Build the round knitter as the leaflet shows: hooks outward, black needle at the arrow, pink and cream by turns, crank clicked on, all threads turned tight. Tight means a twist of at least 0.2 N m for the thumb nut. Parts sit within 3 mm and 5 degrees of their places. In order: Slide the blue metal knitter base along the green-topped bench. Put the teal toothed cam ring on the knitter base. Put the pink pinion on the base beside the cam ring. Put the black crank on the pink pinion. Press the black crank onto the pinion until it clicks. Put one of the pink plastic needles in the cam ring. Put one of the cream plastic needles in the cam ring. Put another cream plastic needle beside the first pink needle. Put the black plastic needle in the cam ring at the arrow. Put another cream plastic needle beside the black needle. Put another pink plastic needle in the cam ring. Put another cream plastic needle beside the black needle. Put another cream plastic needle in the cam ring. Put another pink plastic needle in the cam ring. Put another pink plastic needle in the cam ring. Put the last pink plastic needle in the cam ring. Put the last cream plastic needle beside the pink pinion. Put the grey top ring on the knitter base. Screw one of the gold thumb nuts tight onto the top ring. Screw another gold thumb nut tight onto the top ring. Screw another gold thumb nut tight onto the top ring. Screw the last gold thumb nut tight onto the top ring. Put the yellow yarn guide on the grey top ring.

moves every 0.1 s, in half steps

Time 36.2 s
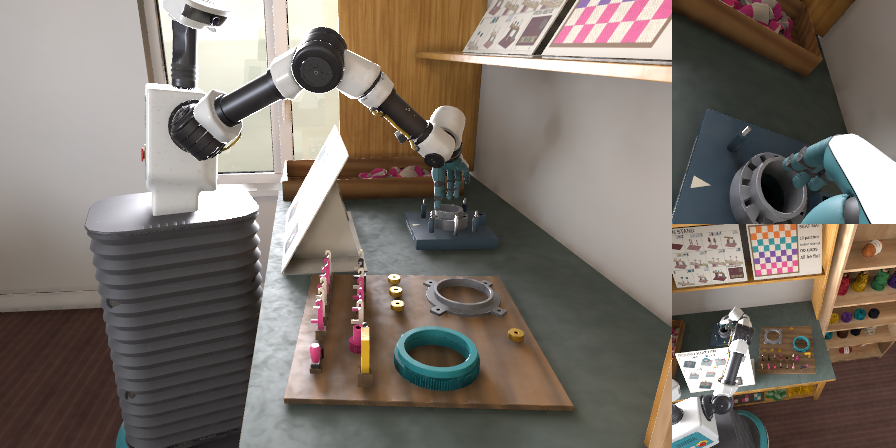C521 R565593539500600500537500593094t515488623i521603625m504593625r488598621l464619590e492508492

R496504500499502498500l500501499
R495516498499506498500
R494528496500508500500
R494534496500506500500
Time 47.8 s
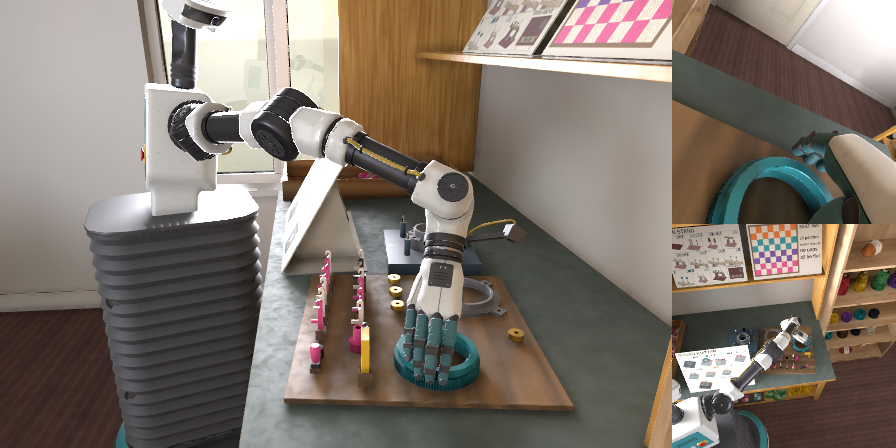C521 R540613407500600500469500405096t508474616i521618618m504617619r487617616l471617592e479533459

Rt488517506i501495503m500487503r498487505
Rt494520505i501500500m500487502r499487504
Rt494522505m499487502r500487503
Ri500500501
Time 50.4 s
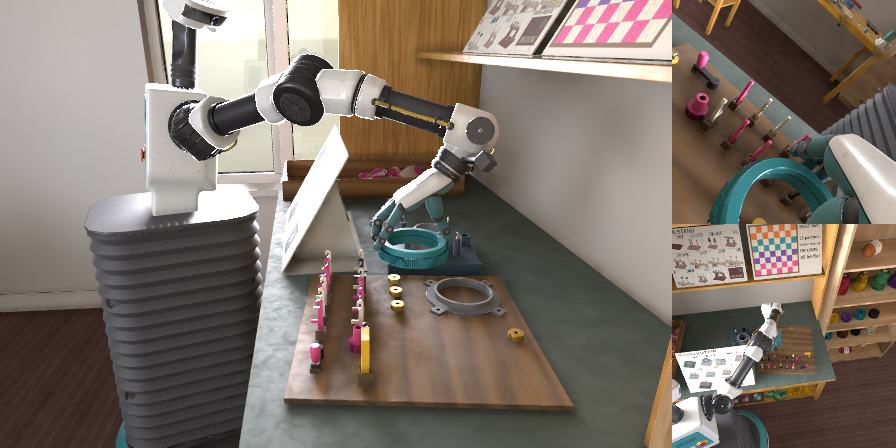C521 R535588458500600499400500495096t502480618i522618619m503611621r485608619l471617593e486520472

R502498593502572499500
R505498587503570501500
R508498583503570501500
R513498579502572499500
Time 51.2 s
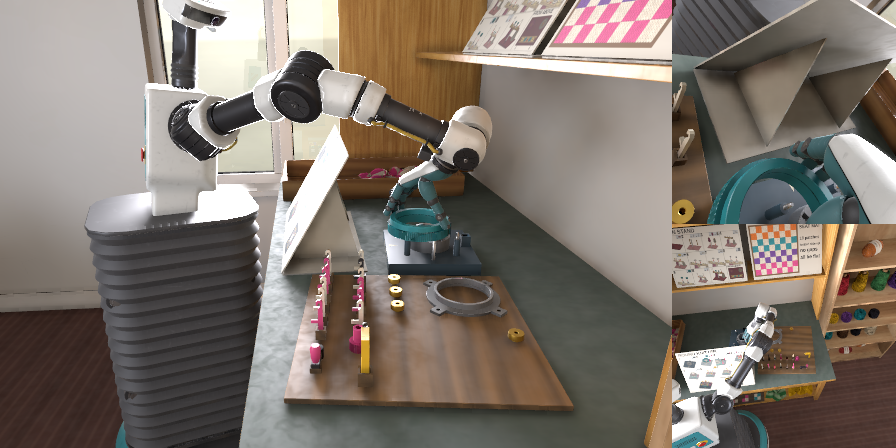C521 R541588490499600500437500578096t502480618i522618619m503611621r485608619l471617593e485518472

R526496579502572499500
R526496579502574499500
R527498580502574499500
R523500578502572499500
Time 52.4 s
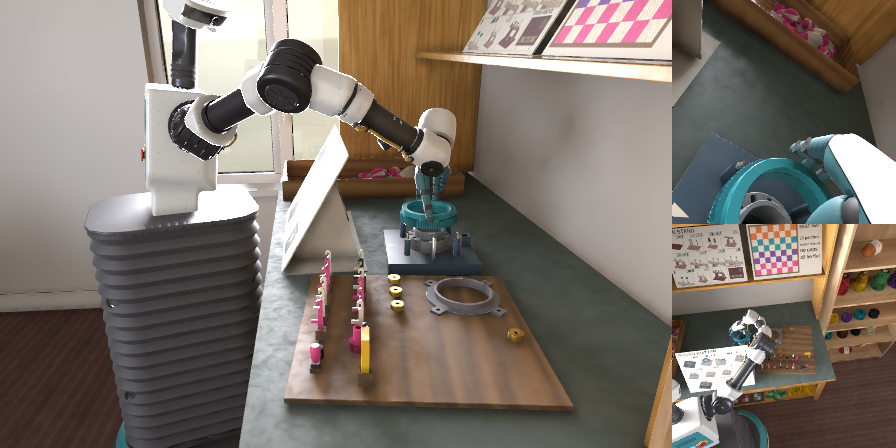C521 R550591516500600501515499599096t502480618i522618619m503611621r485608619l471617593e480514468

hold
R500498500
hold
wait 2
R498508501
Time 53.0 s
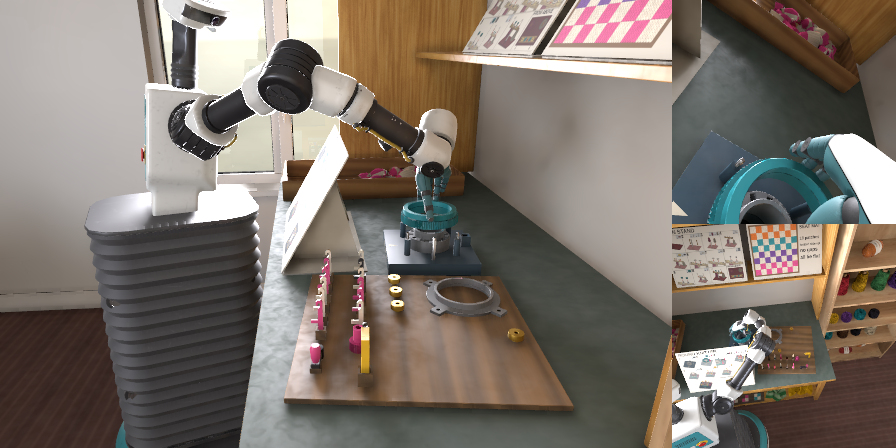C521 R550592516500600501515499599096t502480618i522618619m503611621r485608619l471617593e480514468

R500524500499500503500
R500536500
R500536500
R498522501
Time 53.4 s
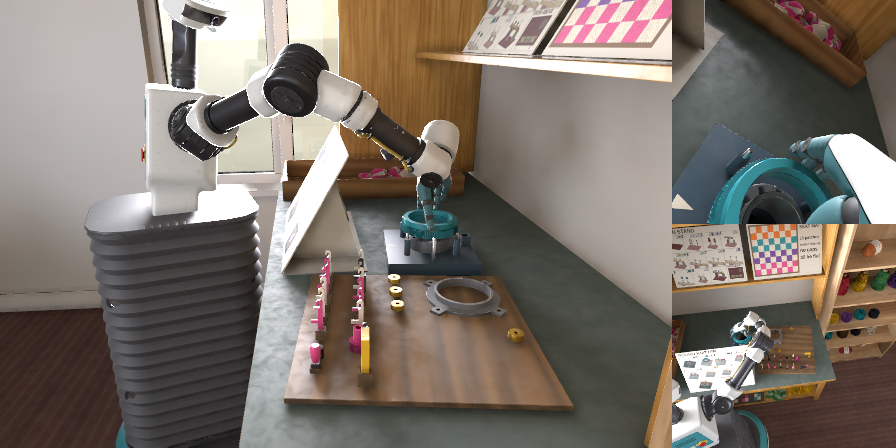C521 R551598516498600500515500599096t502480618i522618619m503611621r485608619l471617593e483516470

hold
R496496502
hold
hold
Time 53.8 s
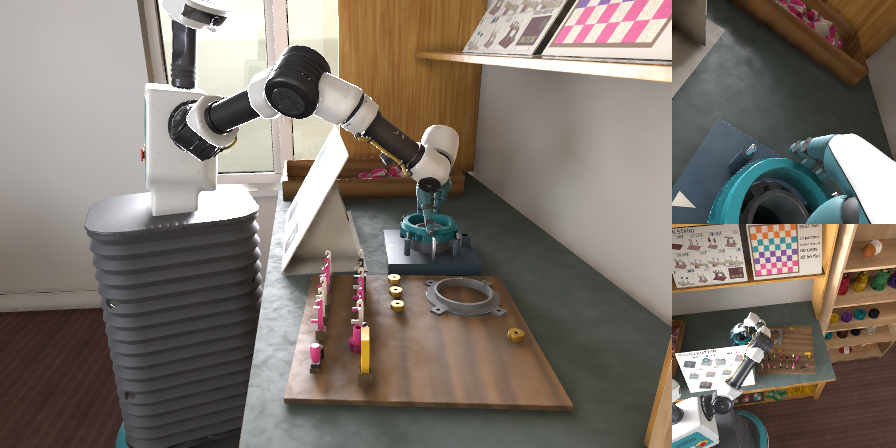C521 R550599516498600500515500599096t502480618i522618619m503611621r485608619l471617593e483517470

R496498502
R496502502
R496506502
R497506499
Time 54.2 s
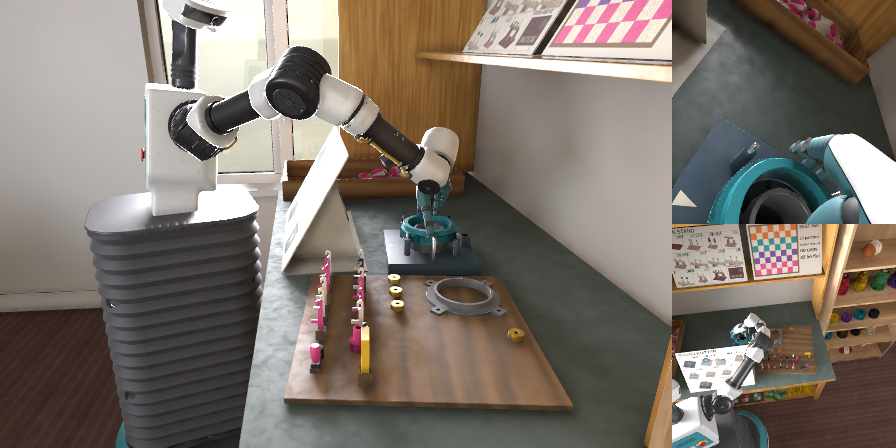C521 R550601516498600500515500599096t502480618i522618619m503611621r485608619l471617593e483517470

R497506499
R496506502
R496508502
R496506502
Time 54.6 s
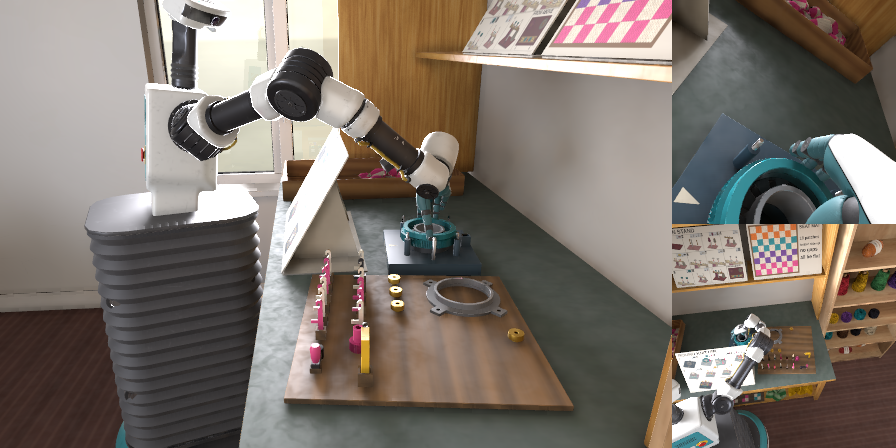C521 R550603516498600500515500599096t502480618i522618619m503611621r485608619l471617593e484518471

R498506501
R498506501
R496506502
R496506500
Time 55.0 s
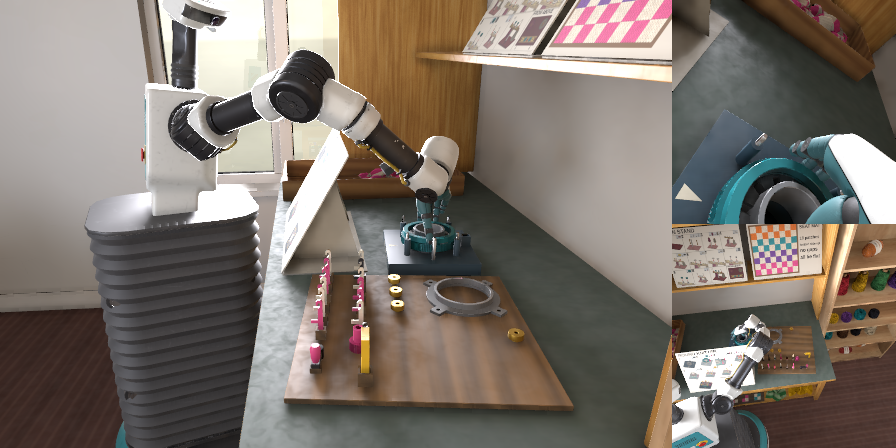C521 R550605516498600500515500599096t502480618i522618619m503611621r485608619l471617593e485518471

R496506500
R496508502
R496508502
R496506502
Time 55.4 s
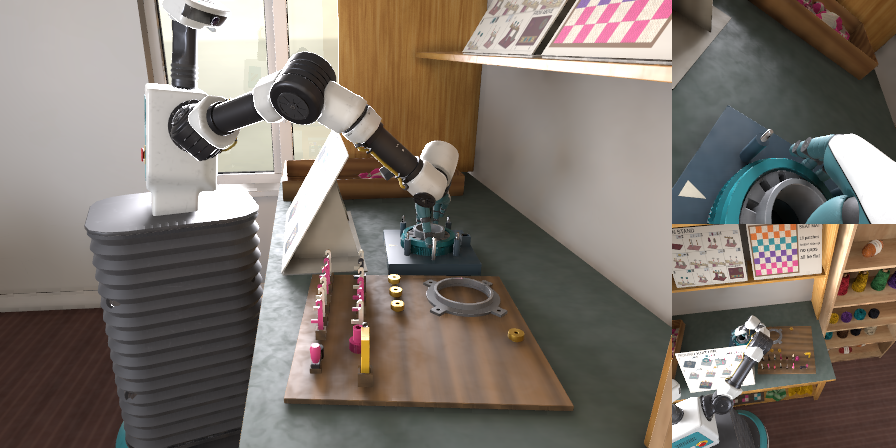C521 R550607516498600500515500599096t502480618i522618619m503611621r485608619l471617593e485519471

R498504501
hold
R498496501
hold
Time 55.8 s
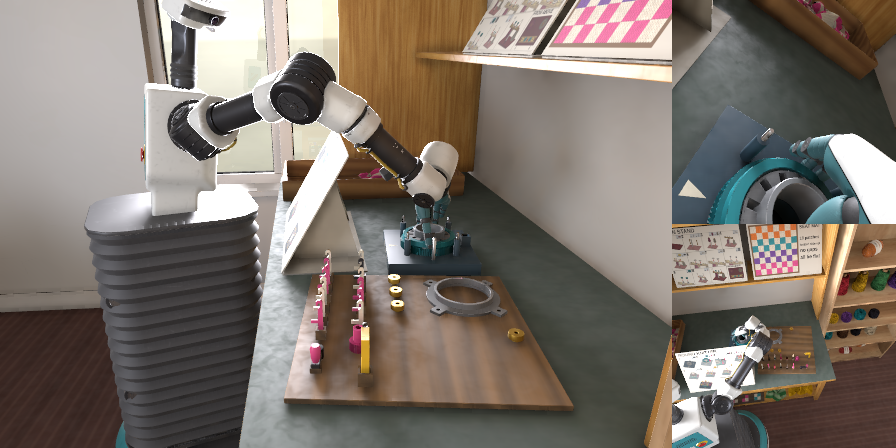C521 R550608516499600500515500599096t502480618i522618619m503611621r485608619l471617593e485519472

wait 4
Rt499516506m500491502r501491502
Rt500505502m500497501r500497501
Rt500499499i500501499m500501499r500501500l500501499
Rt500497498i500503498m500503498r500503500l499503497
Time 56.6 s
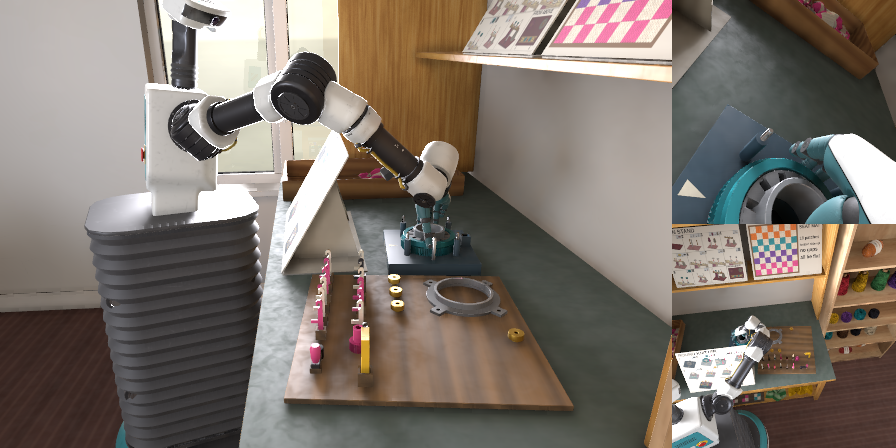C521 R551608516498600500515500599096t503478617i522617619m503612620r485609619l471617592e485519472

Rt500496497i500506496m500505496r500504500l499503497
Rt506494495i500508494m501511493r501513493l499504496
Rt508497498i499506495m501508496r502510494l500501499
Rt512499500i499503497m501502501r502505496l501498502
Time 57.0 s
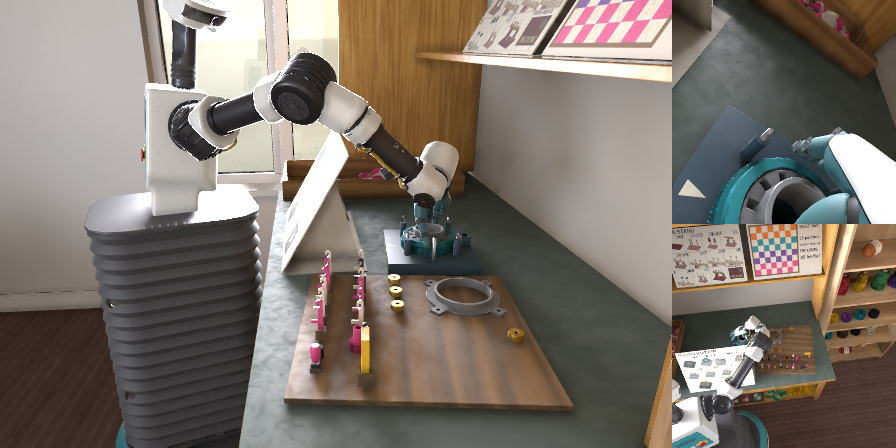C521 R550608516498600500515500599096t509473614i522621617m504622614r486621613l470621589e485519472

Rt507501502i499501498m500497504r501499500l502494506
Rt508501501r501498501
Rt501502500i500499499m500498501
Ri500499499
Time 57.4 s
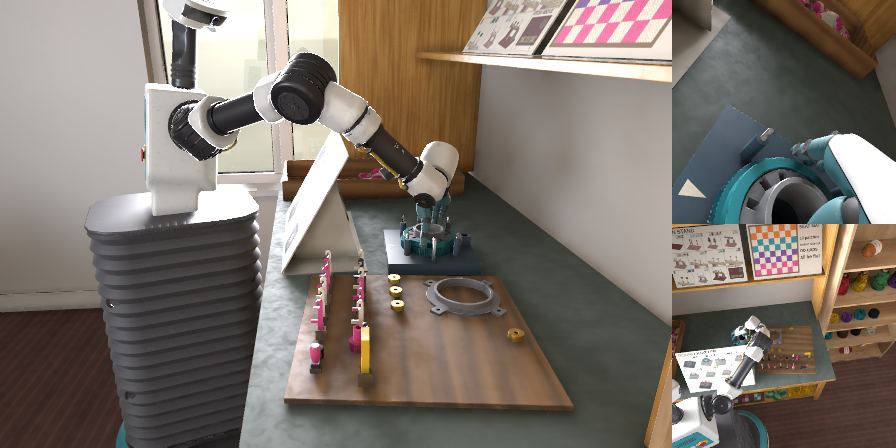C521 R550608516498600500515500599096t516475616i521617619m504618618r487619614l472615594e485519472

Ri500500498
hold
hold
R496474500
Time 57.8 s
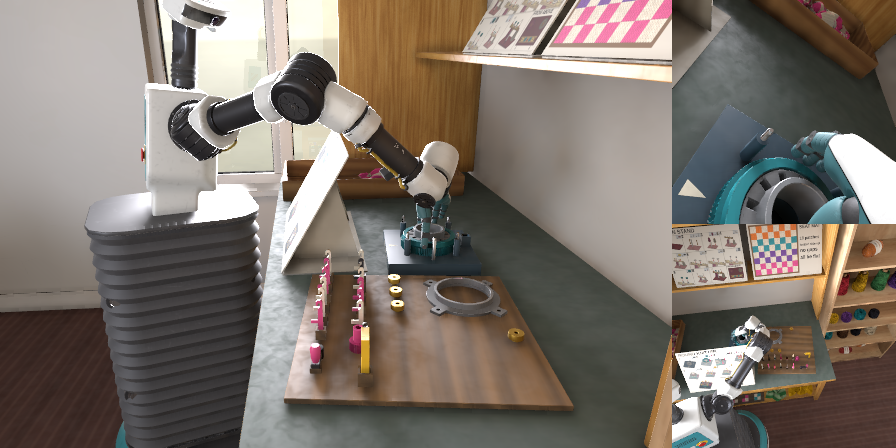C521 R550607516498600500515500599096t515476616i521617617m504618618r488619614l472615594e485519472

R496450500
R496426502
R496422502
R496444502
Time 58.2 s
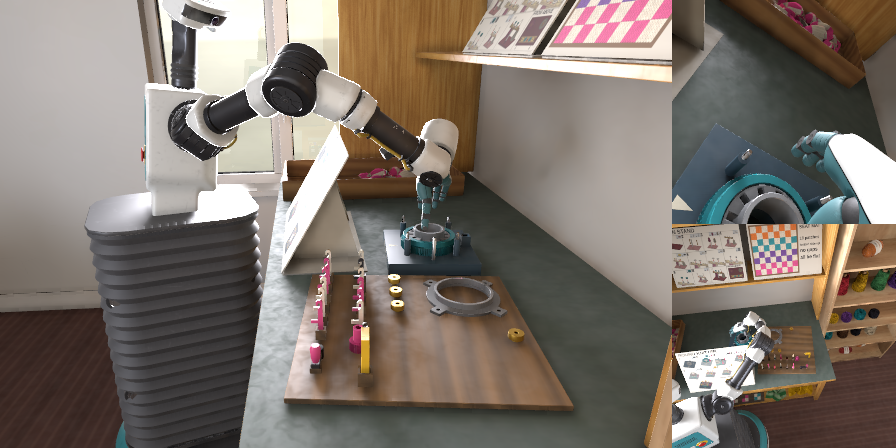C521 R550595516499600500515500599096t515476616i521618617m504618618r488619614l472615594e482516470

hold
R498494501500500500500
hold
hold
Ri500499501m500499500
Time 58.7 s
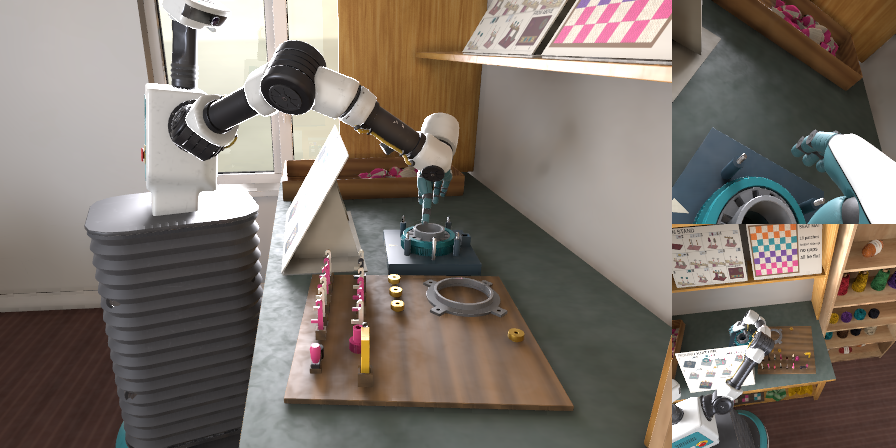C521 R550594516499600500515500599096t515476616i521618617m504618618r488619614l472615594e481515469

Rt500502502i498497503m500484504r500491503l500499501
Rt502506504i496492505m500448493r500458503l501480511
Rt500510506i495490506m502432469r501428478l504444507
Rt502510505i496491504m503447456r502437457l507428479
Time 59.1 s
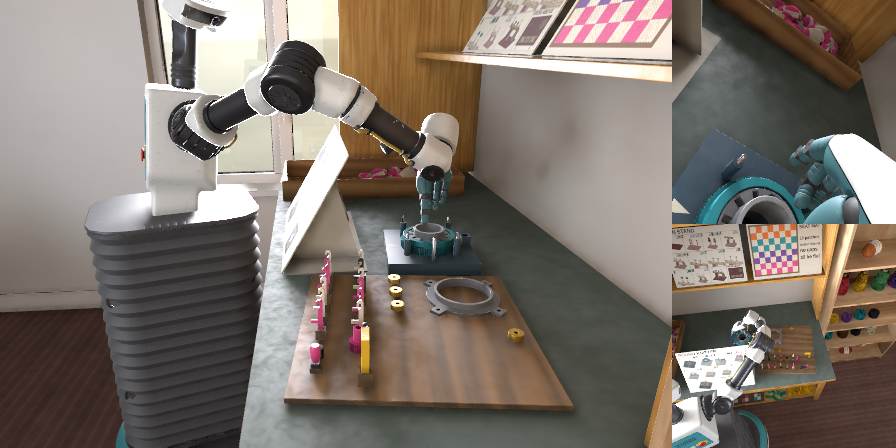C521 R550594516499600500515500599084t515483621i516610622m505556601r489559606l474575606e481515469

Rt499507503m502477469r501465455l505449457
Rm501495487r501491472l502480460
Rm500499493r501498492l501498481
Rr501500498l501500494
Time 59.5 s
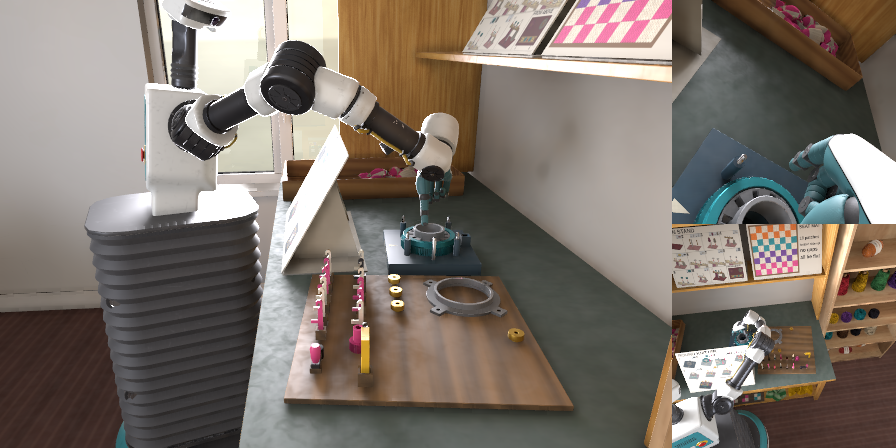C521 R550594516499600500515500599072t515488623i515606623m506544576r490540569l478539562e481515469

Rt500508501i500492502r500500497
R496490502t500516501i500482502
R496482500t500515501i500483502l500500499
R496482502t500513500i500488500
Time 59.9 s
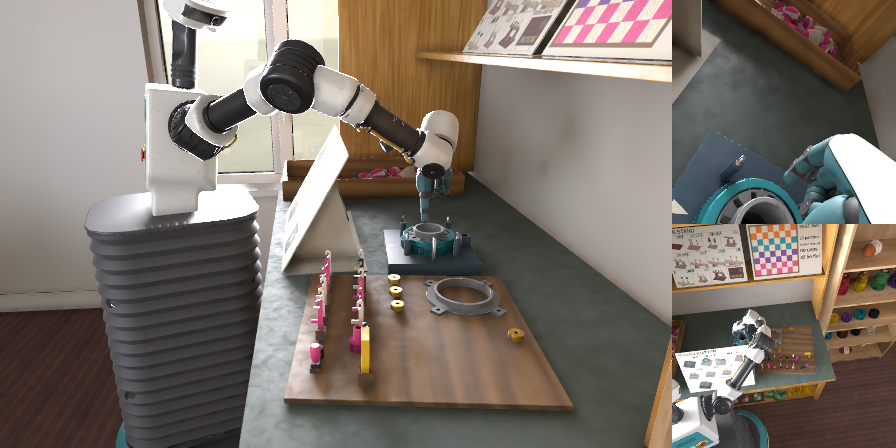C521 R550592516499600500515500599048t515503624i515589626m506544574r490540566l479539560e481514469

Rt500513500i500489500
Rt500514500i500489500
Rt500513500i500488500
R497496499t500510500i500489500
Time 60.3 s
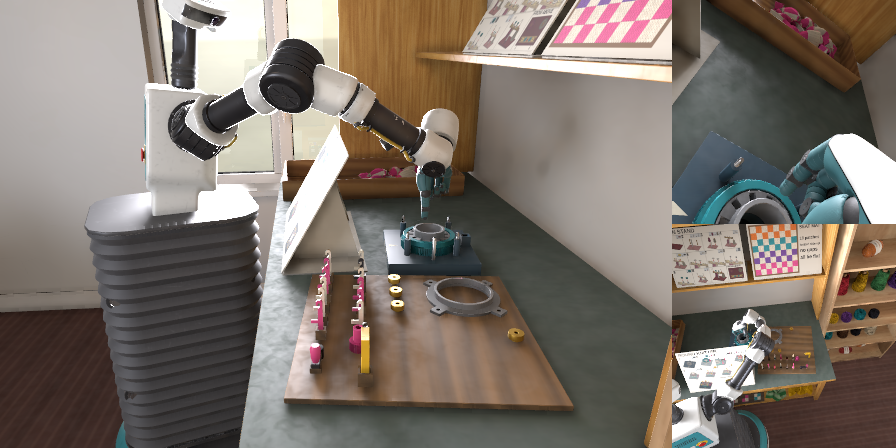C521 R550592516499600500515500599025t515519624i515575626m506544574r490540566l478539560e481514469

Rt500507500i500494500 B499500498
Rt500501500i500496500 B496498488
Ri500497500 B491494474
Rt501507499i501490498m500500499r500501498l500500499 B485491458
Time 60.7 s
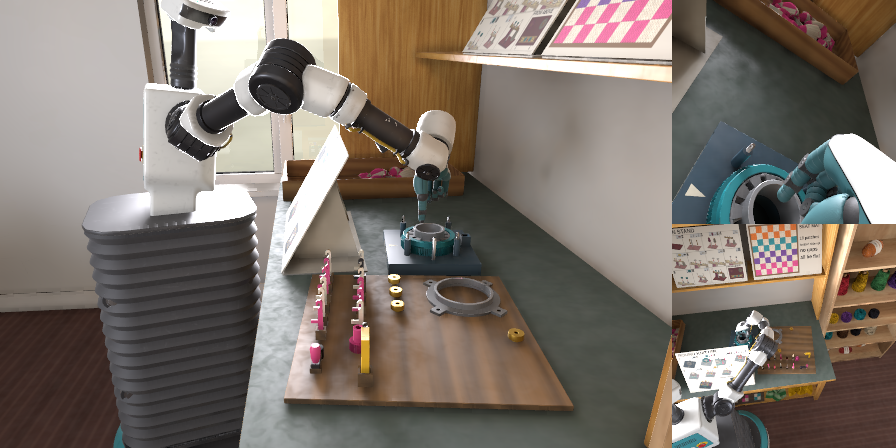C521 R547592507498600500520500598019t515522624i515570626m506544574r490540566l478539560e476514465

Rt500502500i500499500m500500501r500501500l501500500 B480489445
Rm500500501 B476488434
Rr500500501 B474486427
B474486425
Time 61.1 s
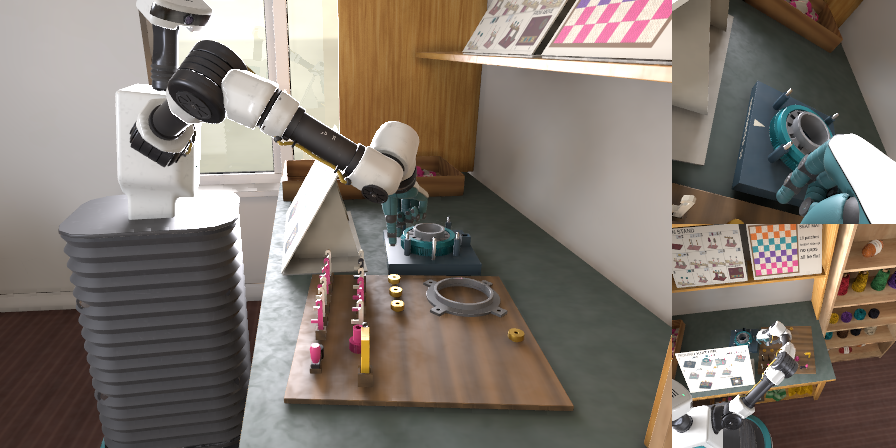C521 R526591471499600501538500593017t515524624i515569626m506544574r490540566l479539560e451514444

B474486425
B475488430
B478489440
B483491452
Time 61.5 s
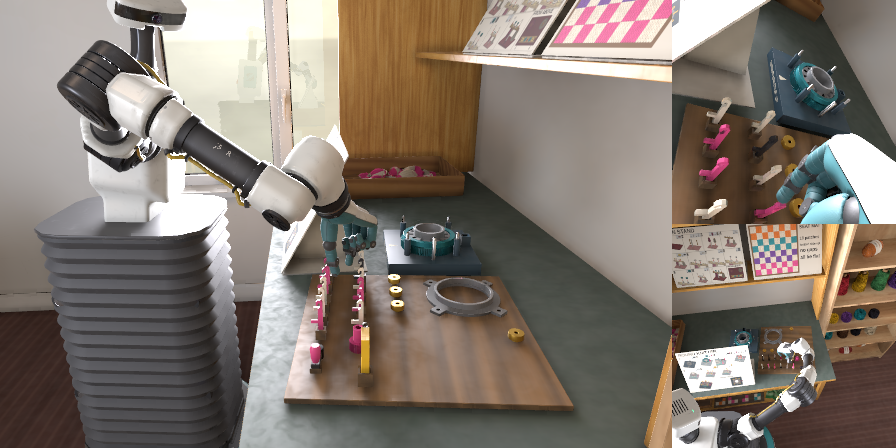C521 R499591440499600501555500584017t515524624i515569626m506544574r490540566l479539560e420514428

B489493467
B494496482
hold
hold
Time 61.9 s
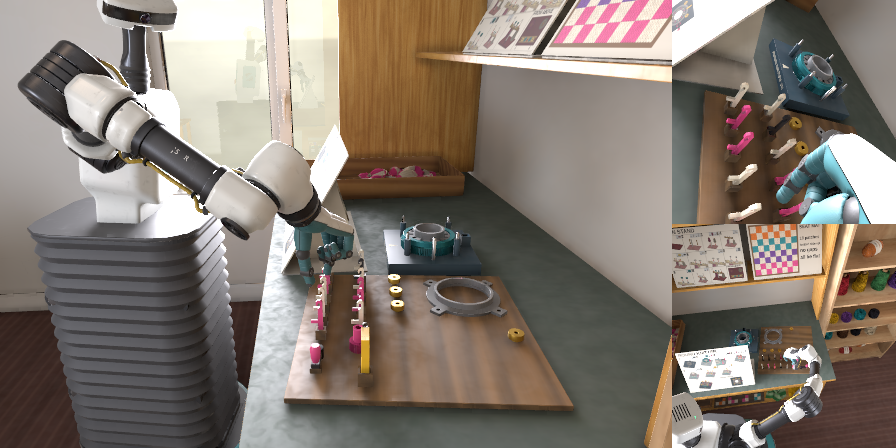C521 R492591433499600501558500581017t515524624i515569626m506544574r490540566l479539560e409514424

hold
hold
hold
R512496487500506500500
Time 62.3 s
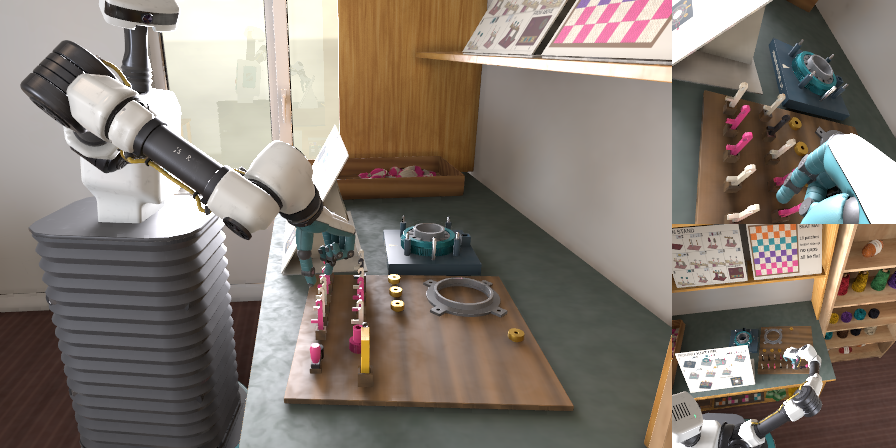C521 R493591434499600501558500581017t515524624i515569626m506544574r490540566l479539560e410514424

R533496469498514499500
R553496452498522499500
R560500442498526499500
R556518444498526499500
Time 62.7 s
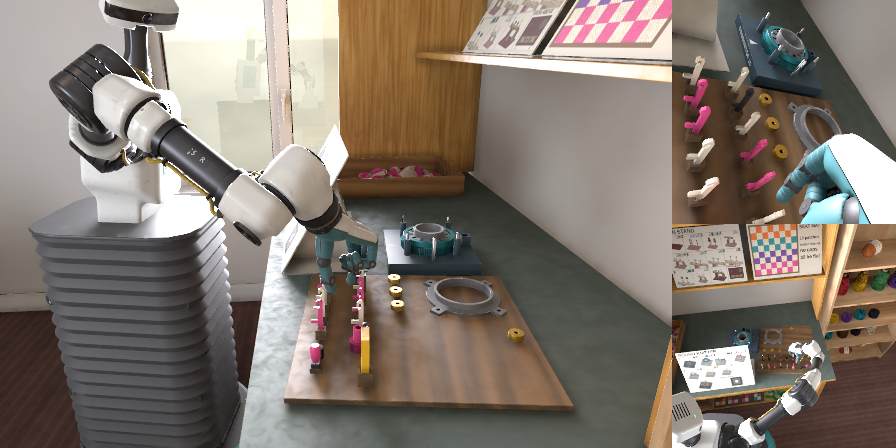C521 R503592424499600501570500572017t515524624i515569626m506544574r490540566l479539560e417515427

R544540453497520498500
R525554473498512499500
R510552490
R499534502
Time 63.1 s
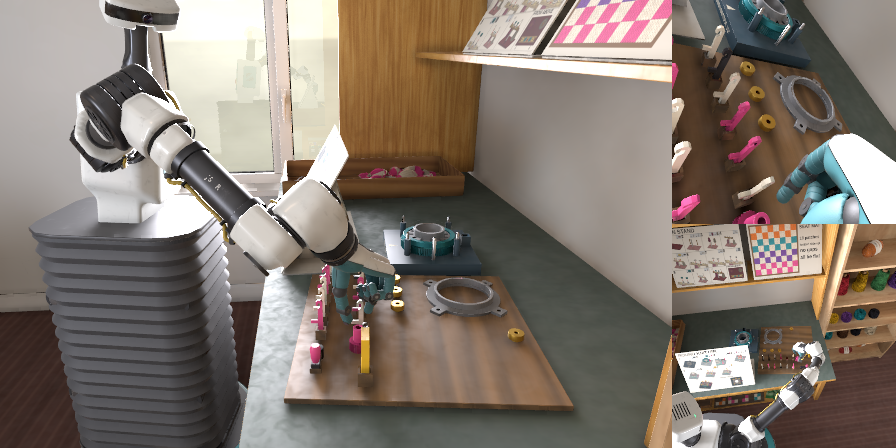C521 R508602418499600501575500567017t515524624i515569626m506544574r490540566l479539560e425521429

hold
hold
hold
hold
R499510502
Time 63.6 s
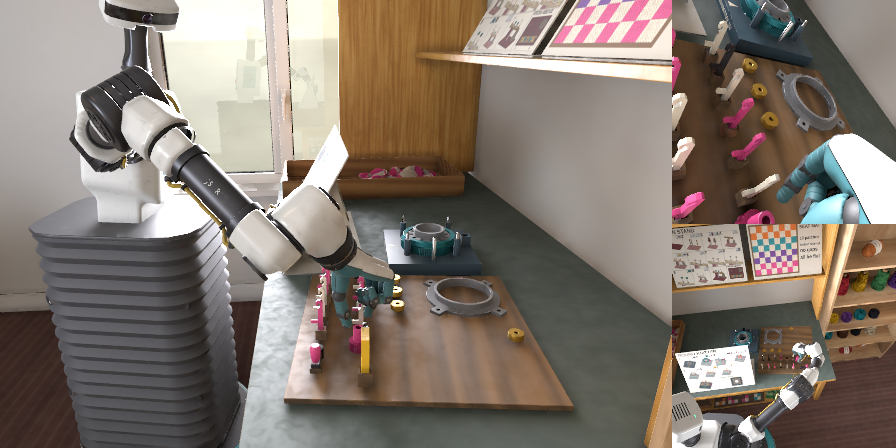C521 R508603419500600500575500567017t515524624i515569626m506544574r490540566l479539560e425522429

R498522503
R498530503
R498526503498500499500
R498514503
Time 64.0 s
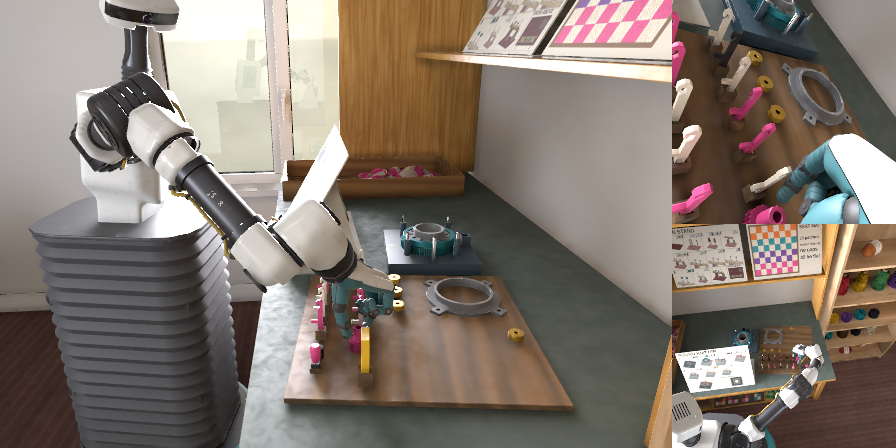C521 R508608419499600500575500567017t515524624i515569626m506544574r490540566l479539560e427524429

hold
R498496503
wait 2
Rt500511500i500494500
hold
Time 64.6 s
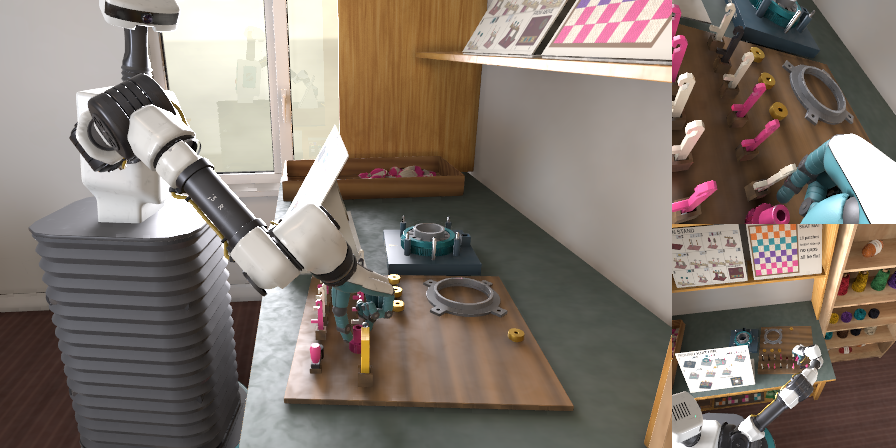C521 R508609419500600500575500566015t515526625i515568626m506544574r490540566l479539560e427525429

Rt500506500i500494500
Rt500504500i500493500
Rt500503499i500494499m500500499
Rt501510497i502490497m500500497r500500497l500500498
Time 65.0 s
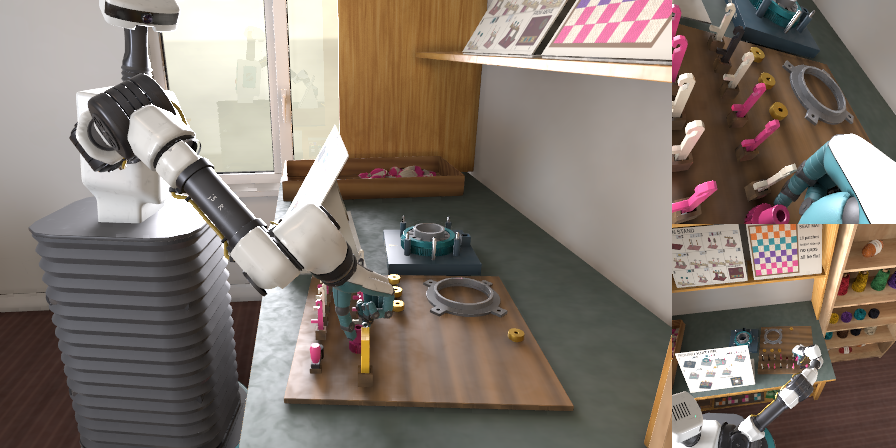C521 R508609419500600500575500566005t515533625i515562626m506544574r490540566l479539560e427525429

Rt501514495i502487495l500500497
Rt501514495m500500497r500500497
Rm500500497r500500497l501500497
Rm500500497r500500497
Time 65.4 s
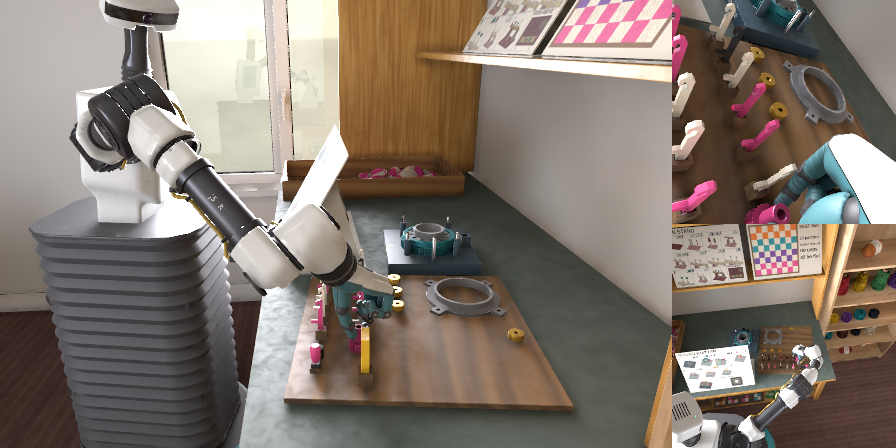C521 R508609419500600500575500567003t515534624i515561625m506544571r490540563l479539556e427525429

Rm500500497l501501498
Rm500500497r500500497l500500498
hold
Ri502487495m500500497r500501497l500500498
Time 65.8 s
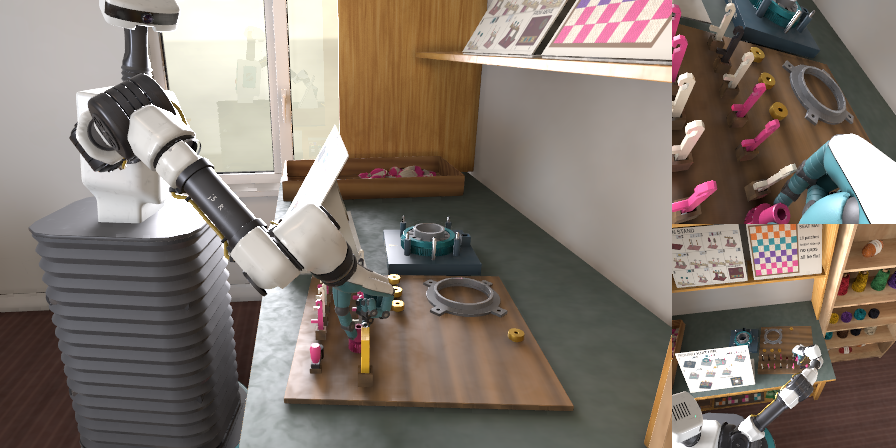C521 R508609419500600500575500566003t515535624i515561625m506544567r490540559l479539554e427525429

hold
Rm500500497r500501498l500501498
R496494502
hold
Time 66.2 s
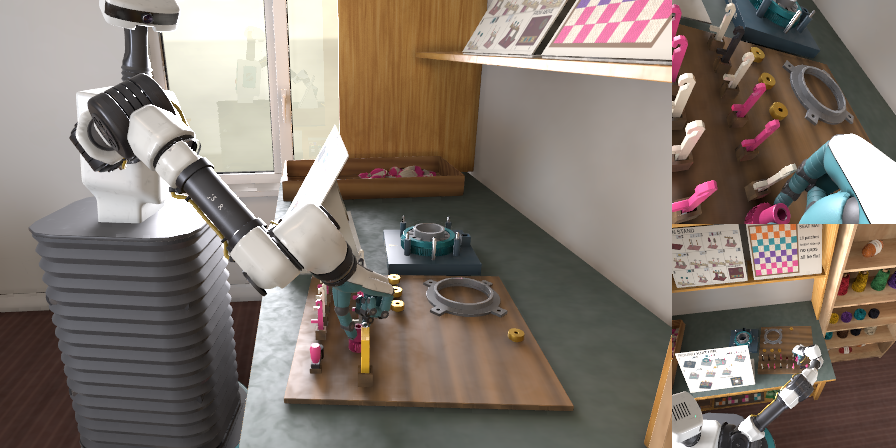C521 R508609419500600500575500567003t515535624i515561625m506544564r490541557l478540551e427524429

Rm500501499r500501499l500501499
hold
hold
R499472502r499502499l500501500
R499446502
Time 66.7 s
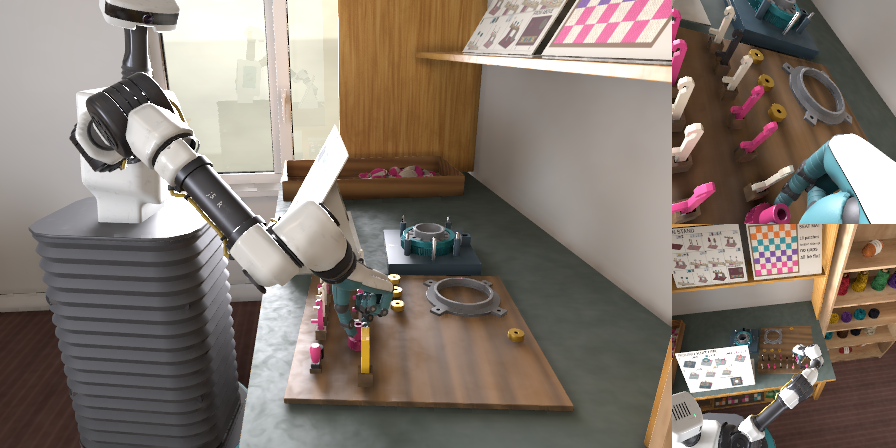C521 R508607419500600500575500566003t515535624i515561625m507545563r490543556l478542551e426524429

R499418502
R495406504
R496402502
R498414503
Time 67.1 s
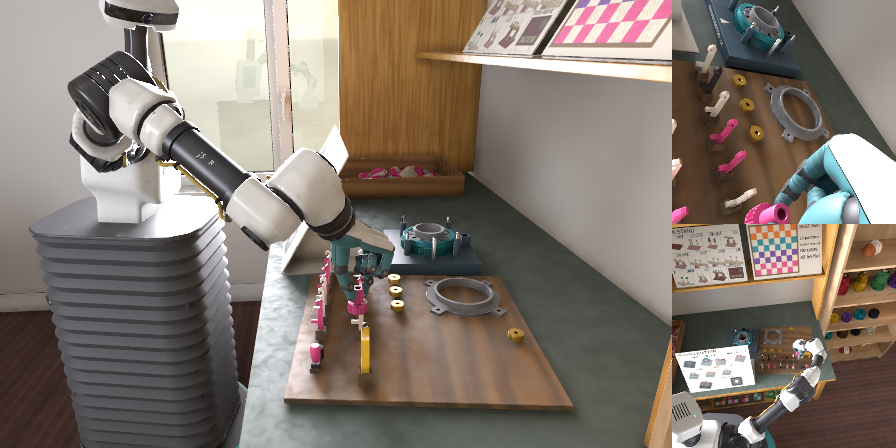C521 R508590418500600500575500566003t515535624i515561625m507545563r490543555l478542551e422517428

R498444503
R498472503
hold
hold
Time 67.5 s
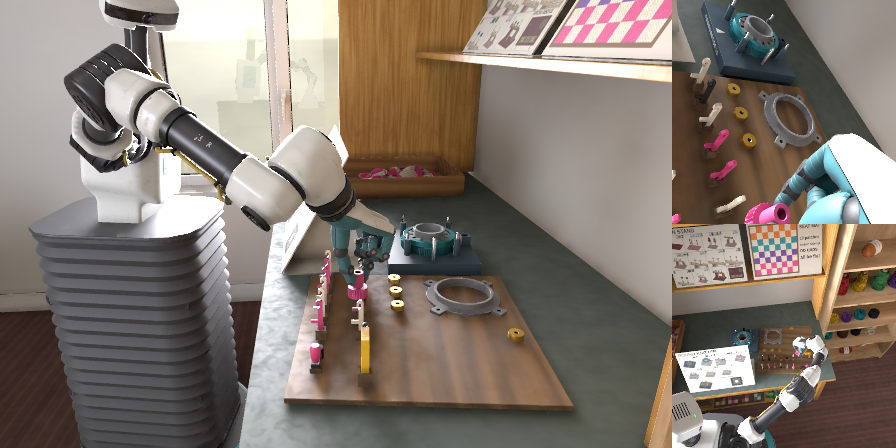C521 R508585419500600500575500566003t515535624i515561625m507545563r490543555l478542551e421515429

hold
B500499502
B500497509
B500493519
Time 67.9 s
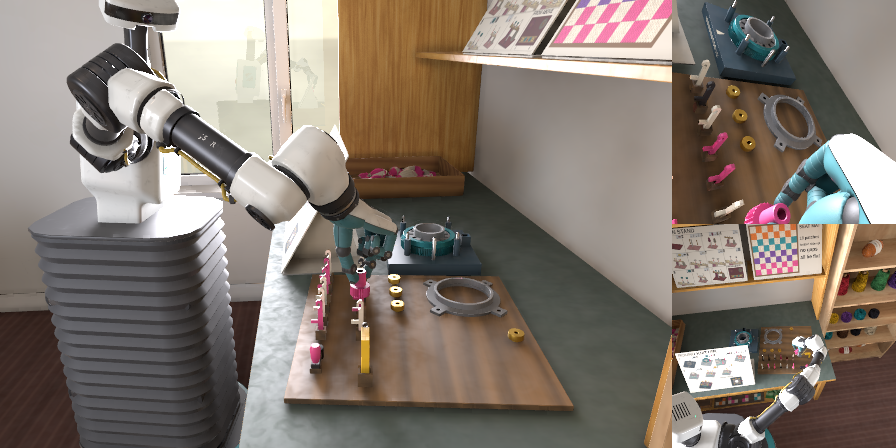C521 R510585420500600500574500568003t515535624i515561625m507545563r490543555l478542551e422515429

R499498502 B500489530
B500485541
B501482551
B501480558
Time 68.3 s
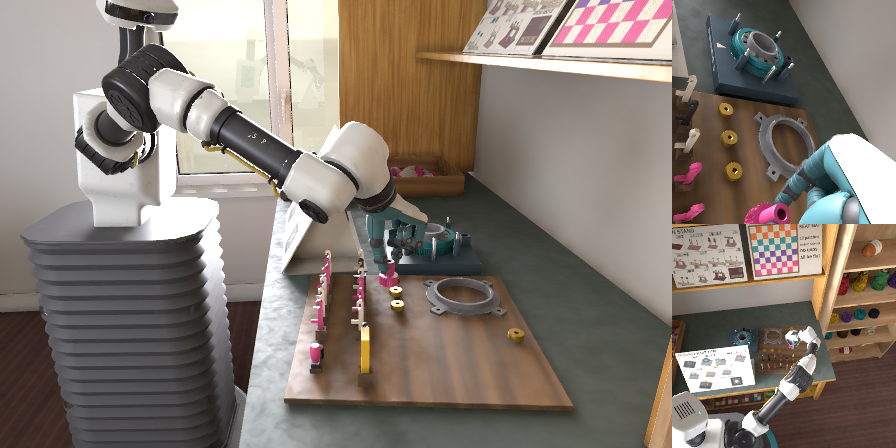C521 R523585431500600500565500576003t515535624i515561625m507545563r490543555l478542551e434515429

B501477566
B501474573
B502472579
B502471581
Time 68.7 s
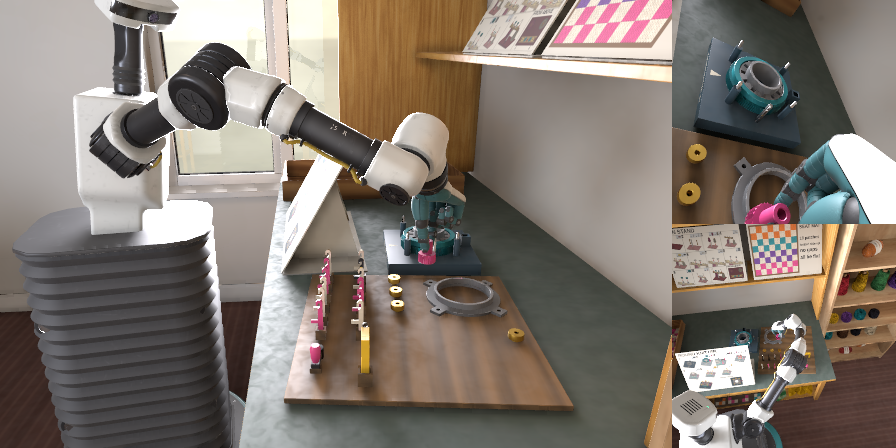C521 R543585453500600500547500588003t515535624i515561625m507545563r490543555l478542551e455515433

B502470585
B502470585
B502471584
B502471583
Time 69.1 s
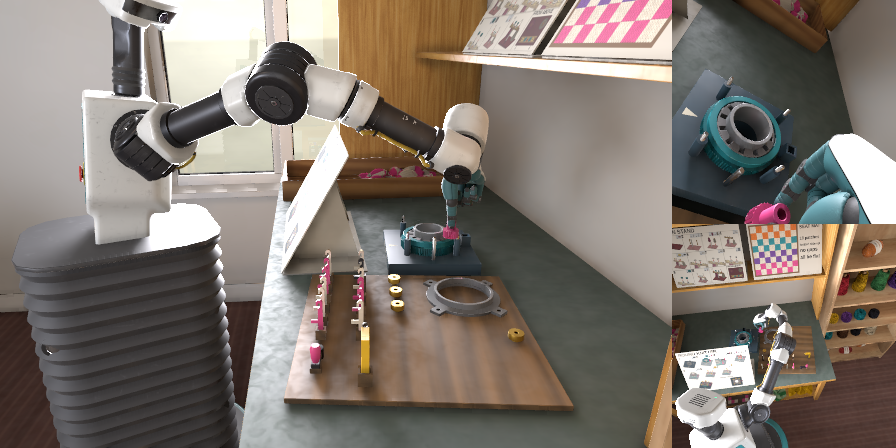C521 R559585484500600500525500597003t515535624i515561625m507545563r490543555l478542551e479515443

B501472580
B501474574
B501475570
B501478563
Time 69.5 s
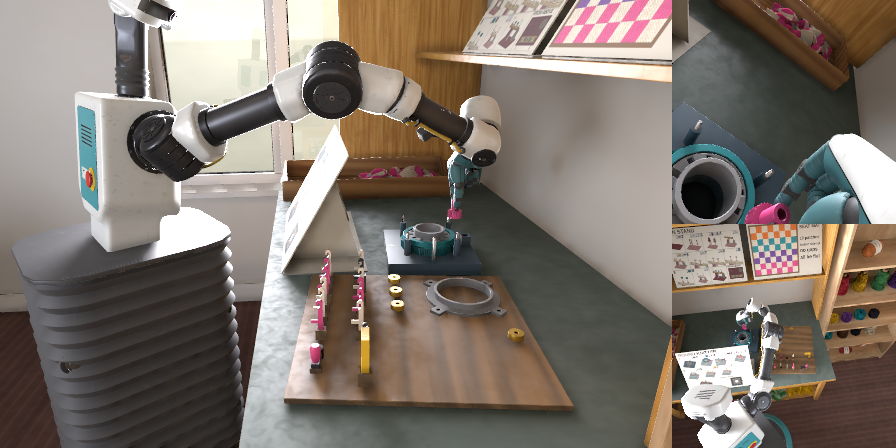C521 R567585513500600500504500600003t515535624i515561625m507545563r490543555l478542551e498515456

B501481554
B501485544
R496494500502500500500 B500488535
B500491525
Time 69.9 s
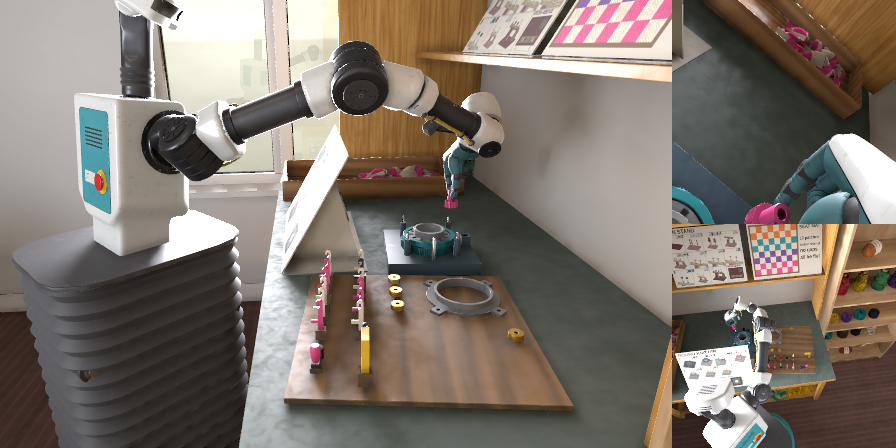C521 R569585531500600500492500600003t515535624i515561625m507545563r490543555l478542551e508515467

B500495514
R496496498
hold
hold
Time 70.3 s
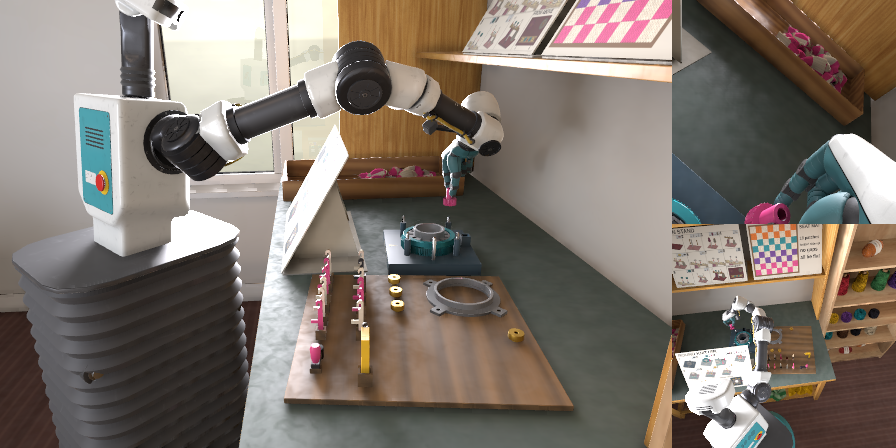C521 R569585533500600500490500600003t515535624i515561625m507545563r490543555l478542551e510515469

hold
hold
hold
hold
hold
